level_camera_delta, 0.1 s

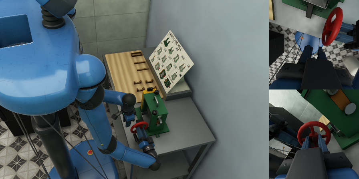R 102 1147 723, -34 -5 94, 70 65 28, 29. L 18 1103 743, -2 100 5, 39 5 -92, 28. Base. Camera 1253, 4 73 68, 100 -6 0

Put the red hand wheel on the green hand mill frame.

R510497481501507495471 L496501512500500500500 B500500500
